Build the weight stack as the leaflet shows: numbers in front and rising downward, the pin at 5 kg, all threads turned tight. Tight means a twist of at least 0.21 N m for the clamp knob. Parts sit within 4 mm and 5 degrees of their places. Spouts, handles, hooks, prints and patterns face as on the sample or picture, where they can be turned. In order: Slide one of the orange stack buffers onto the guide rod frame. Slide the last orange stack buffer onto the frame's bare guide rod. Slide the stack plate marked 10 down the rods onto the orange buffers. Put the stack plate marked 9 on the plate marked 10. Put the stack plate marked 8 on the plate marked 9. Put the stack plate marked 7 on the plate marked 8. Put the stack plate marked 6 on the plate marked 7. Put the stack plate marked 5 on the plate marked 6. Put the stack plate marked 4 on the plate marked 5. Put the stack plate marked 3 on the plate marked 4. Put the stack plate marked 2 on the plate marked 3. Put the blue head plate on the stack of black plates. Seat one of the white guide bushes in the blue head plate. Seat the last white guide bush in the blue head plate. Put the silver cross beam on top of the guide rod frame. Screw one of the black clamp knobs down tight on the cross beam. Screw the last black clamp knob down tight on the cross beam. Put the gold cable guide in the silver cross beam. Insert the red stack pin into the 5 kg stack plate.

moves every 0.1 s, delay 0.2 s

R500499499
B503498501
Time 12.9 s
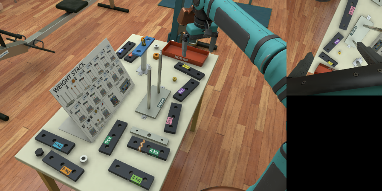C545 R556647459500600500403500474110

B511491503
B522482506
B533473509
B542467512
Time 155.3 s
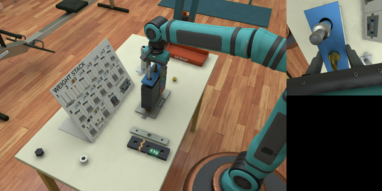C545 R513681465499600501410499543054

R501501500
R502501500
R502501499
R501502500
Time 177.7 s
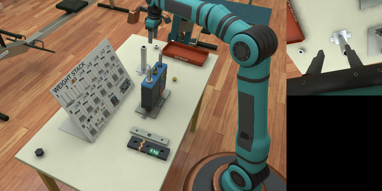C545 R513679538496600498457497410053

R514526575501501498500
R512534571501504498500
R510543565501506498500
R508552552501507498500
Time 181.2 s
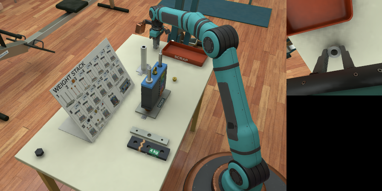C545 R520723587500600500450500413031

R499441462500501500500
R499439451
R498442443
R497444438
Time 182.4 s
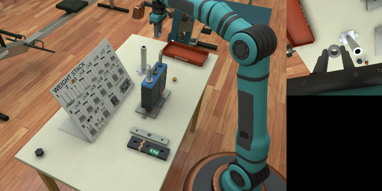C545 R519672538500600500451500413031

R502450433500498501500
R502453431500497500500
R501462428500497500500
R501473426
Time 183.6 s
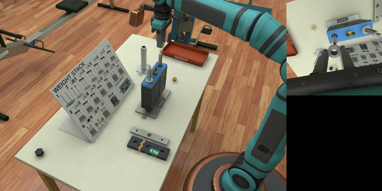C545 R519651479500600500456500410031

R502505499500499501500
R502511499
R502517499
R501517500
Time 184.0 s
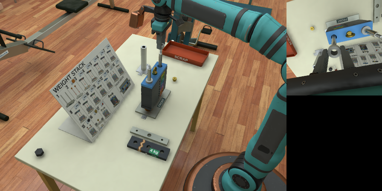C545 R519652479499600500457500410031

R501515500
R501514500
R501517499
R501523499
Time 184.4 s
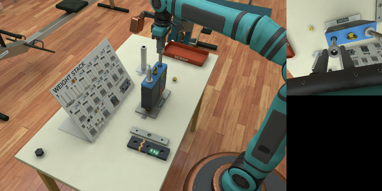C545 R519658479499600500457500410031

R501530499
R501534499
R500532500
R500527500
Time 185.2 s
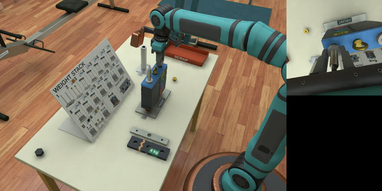C545 R519676479499600500457500410031

hold
R500501499500500500511
hold
hold
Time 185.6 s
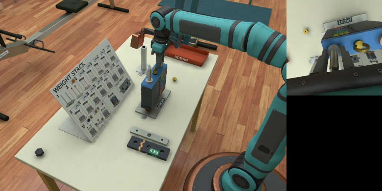C545 R519677479499600500457500410037

hold
R502497499
R502490500
R502484500
R501484500
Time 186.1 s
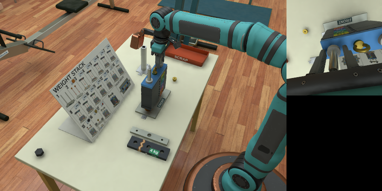C545 R519677479499600500457500410042

hold
R501497499
hold
R501499499500500500479
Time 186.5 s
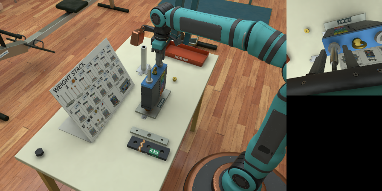C545 R519673479499600500457500410042

hold
hold
hold
R501500499
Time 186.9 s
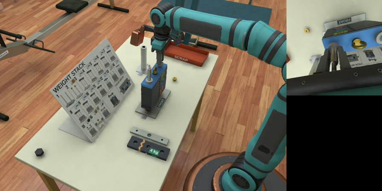C545 R519673479499600500457500410021

R501504499
R501508499
R501512499
R501513500
R501517500
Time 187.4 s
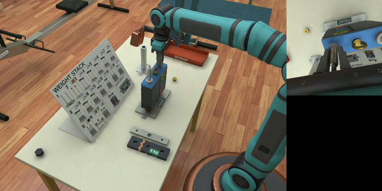C545 R519674479499600500457500410021

R501520500
R501520500
hold
hold
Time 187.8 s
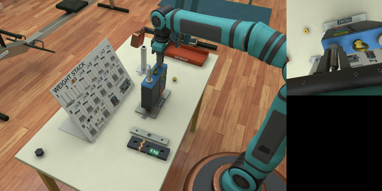C545 R519676479499600500457500410021

hold
R500503499
R500489499500500499516
R501469499
R502449499500500500514
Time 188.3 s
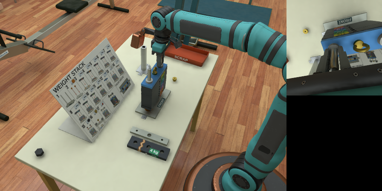C545 R519676479499600500457500410021

R506442496500501500500
R510449493500503500500
R517460484501507500500
R523470472501510499500
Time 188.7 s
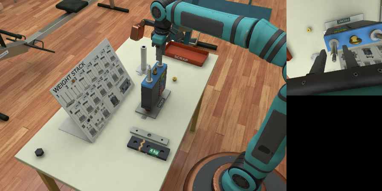C545 R520664479499600500457500410041

R521482458502511499500
R513496447501511499500
R499511438501508499500
R487523432501505500500
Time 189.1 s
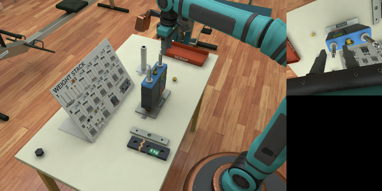C545 R526653472500600501448501414041

R477533431501501500500
R473540432500498500500
R471546435500495500500
R471550438499492500500
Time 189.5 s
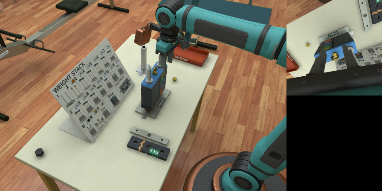C545 R523659450501600503442503419041

R473555441499490501500
R476559445499489501500
R480565450498489501500
R484569456498490501500
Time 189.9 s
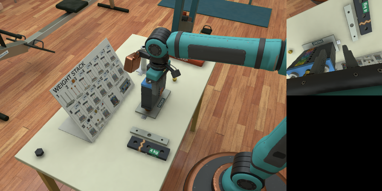C545 R512678426501600504450504414041

R488572467497493501500
R492571478497496502500
R495560489
R498545496
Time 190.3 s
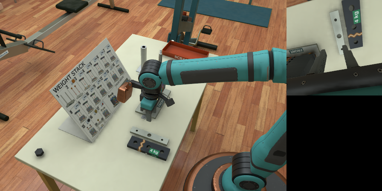C545 R507701412501600502459502409041

R500525499
hold
hold
R501499499
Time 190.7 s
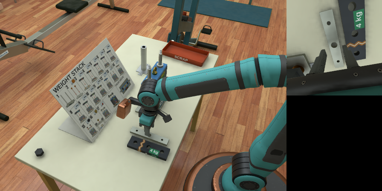C545 R506717411500600500460500408041

hold
R501500499
R501508500
R501516500500501499500
R501523500
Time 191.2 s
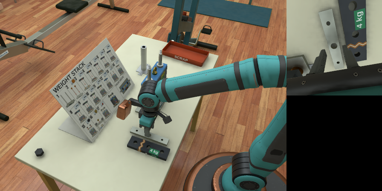C545 R506717411499600500460500408041

R500524499
R501517499
hold
hold
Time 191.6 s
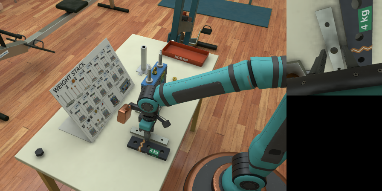C545 R506725411501600500459500409041

R501498500500500501460
hold
hold
hold
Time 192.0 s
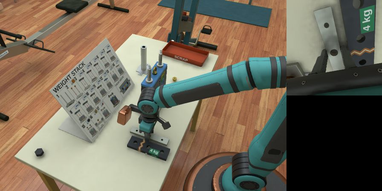C545 R506726411500600500459500409032

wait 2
R501487500
R502474501500499500500
R504453505500495500500
R508437510500489500500
R511428518500481500500
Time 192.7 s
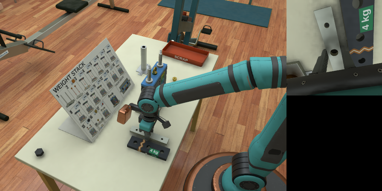C545 R506723411500600500459500409032

R515425525500473499500
R516427531500467499500
R515428533500464499500
R513428533500463499500
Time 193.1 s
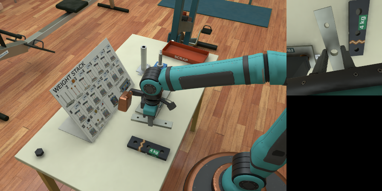C545 R510699417501600500482500402032

R512427533501463499500
R510426534501464499500
R508426536500466500500
R505428540500466500500
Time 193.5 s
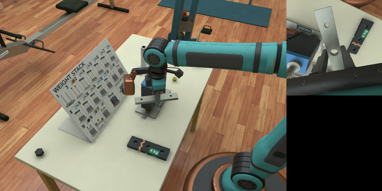C545 R513678427501600500520500402032

R503433546500466500500
R500445552500465500500
R497460557500465500500
R495483557500467500500
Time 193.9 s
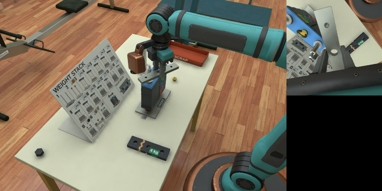C545 R515654440501600500557500418032

R494503552500471500500
R495519538500479500500
R497524524500487500500
R499519511
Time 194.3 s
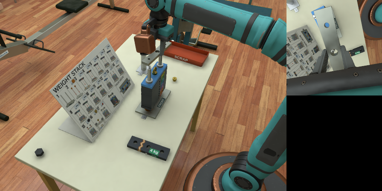C545 R513646461500600500586500449032

hold
hold
hold
hold
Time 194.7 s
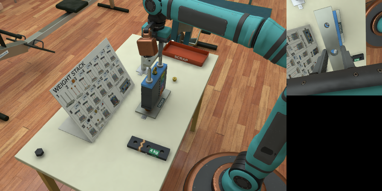C545 R513653465500600500590500456032

R501500500
R501502500
R501505500
R501505499
R502506499
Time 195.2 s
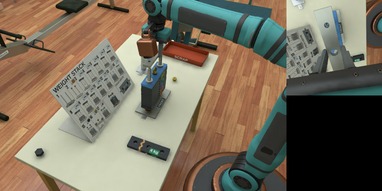C545 R513654466500600500590500456032

R502506499
R501507500
R501507500
R501507499
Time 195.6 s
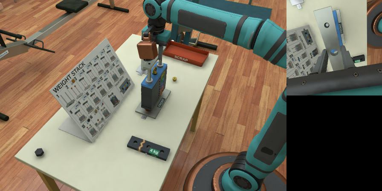C545 R513657465500600500590500456032

R501507499
R501504499
hold
hold
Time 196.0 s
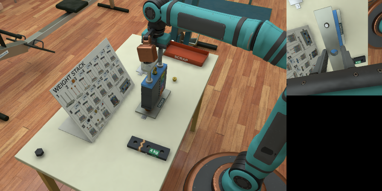C545 R513660465500600500590500456032

R501500500500499500524
hold
hold
hold
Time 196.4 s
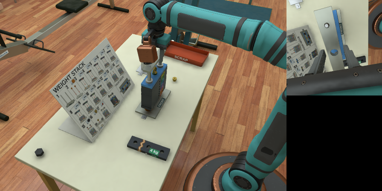C545 R513660466500600500590500457055

R502497499
R502488499
R501476498501500500495
R495466496
R487462491500499500500
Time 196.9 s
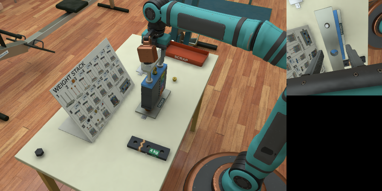C545 R513660466500600500590500457056

R471464481499498501500
R456468471499496501500
R443479461498493501500
R437490456498491500500
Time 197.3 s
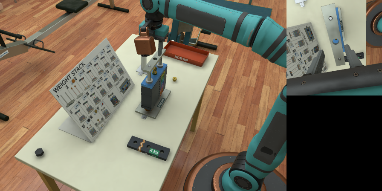C545 R509648463500600500591500458051

R435503452498489500500
R436512451499487501500
R437519451499485501500
R439523451499483501500
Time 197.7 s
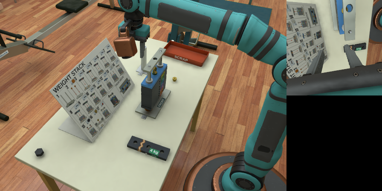C545 R488643449500600498594499466051

R440527452499481500500
R440530453499480500500
R440530454499479501500
R440531455499478501500
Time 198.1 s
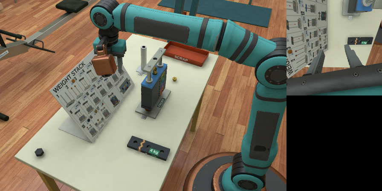C545 R467651433500600498599499485051

R439531456500478501500
R438532458500478500500
R438533460500478500500
R437534462500478501500
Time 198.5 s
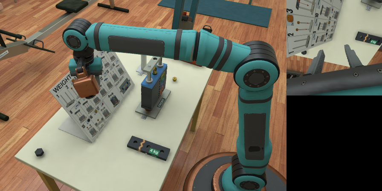C545 R446661417501600497600499510051

R438535464500479501500
R438537466501481501500
R439542468501482501500
R440546471501484501500
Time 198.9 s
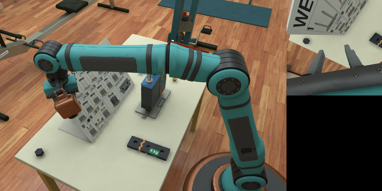C545 R422675403502600498593499538051

R444551474500486501500
R448555477500488502500
R456559481500491502500
R465559486501494502500
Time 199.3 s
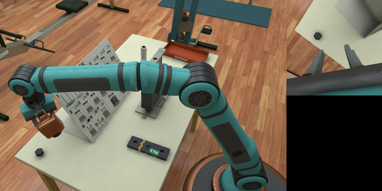C545 R401691393501600500584499554051

R478552491
R488540495500498501500
R496522498
hold
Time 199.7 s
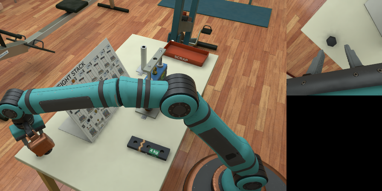C545 R390709389500600500580500560051

R501501499500500500500
hold
hold
R501507500
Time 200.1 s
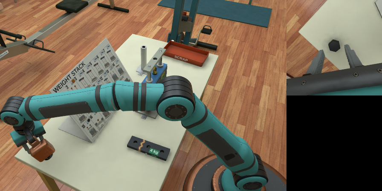C545 R389715388500600500579500561051

R501515500
R501523500
R501523500
R501515500
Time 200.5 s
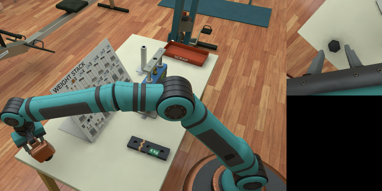C545 R389718388500600500579500561051

hold
R501501499
R501499499500500500460
R501499499500500500460
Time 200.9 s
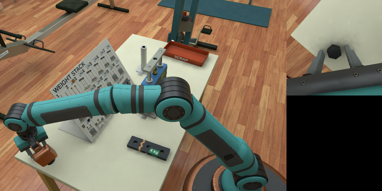C545 R389724388500600500579500561051

R501498500500500500462
hold
hold
hold
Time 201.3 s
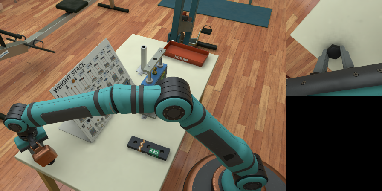C545 R389724388500600500579500561030

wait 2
R502488499
R503476499
R507457500500501500500
R513444502500502500500
R524433505501503500500
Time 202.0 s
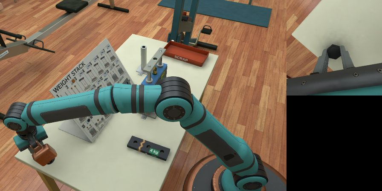C545 R389722388500600500579500561030

R535430508501503500500
R545432511501504499500
R552437515501504499500
R558444519
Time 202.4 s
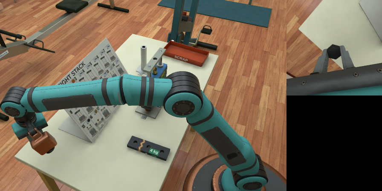C545 R395702390500600500581500559030

R562449522501502499500
R566453525
R567457527
R567461530
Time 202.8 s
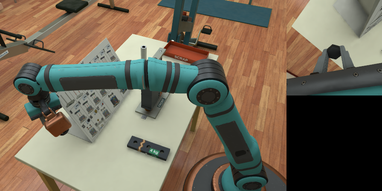C545 R416680397501600501583499555030

R568463533501500499500
R567465534501499499500
R567465536501498499500
R566465538500497499500
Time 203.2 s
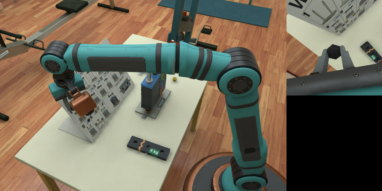C545 R436669406501600501583498555030

R565465540500497499500
R563465541500496500500
R563466542500496500500
R563468543500496500500
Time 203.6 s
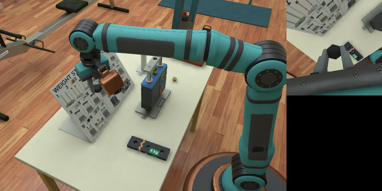C545 R458657419502600501582498558030

R565471543500495500500
R566477544500495500500
R567486543500494501500
R561499539500494501500
